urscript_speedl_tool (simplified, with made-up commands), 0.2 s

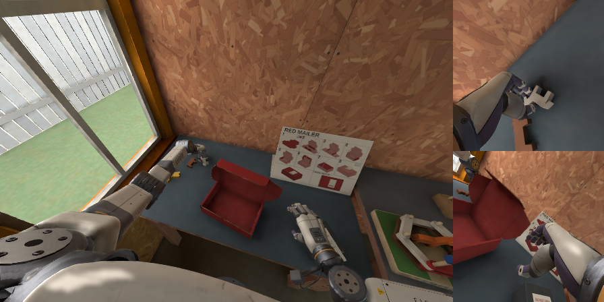R 244 579 202, -4 85 52, -7 -52 85, 65, tips 15 7 124, 21 86 126, 4 86 125, -12 87 122, -27 89 109. L -158 733 642, 0 100 0, -40 0 -92, 15, tips 16 -32 124, 21 -59 126, 4 -65 126, -12 -56 122, -27 -58 109. Camera 750, 0 72 70, 100 0 0

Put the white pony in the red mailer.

right: speedl(in_tool([0.000, 0.000, 0.000, 0.00, 0.00, 0.00]), a=5)
right: rq_move(83)
right: set_thumb([0.000, 0.000, 0.000])
right: set_index([0.000, 0.000, 0.000])
right: set_middle([0.000, 0.000, 0.000])
right: set_ring([0.000, 0.000, 0.000])
right: set_little([0.000, 0.000, 0.000])
left: speedl(in_tool([0.000, 0.000, 0.000, 0.00, 0.00, 0.00]), a=5)
left: rq_move(254)
left: set_thumb([0.000, 0.000, 0.000])
left: set_index([0.000, 0.000, 0.000])
left: set_middle([0.000, 0.000, 0.000])
left: set_ring([0.000, 0.000, 0.000])
left: set_little([0.000, 0.000, 0.000])
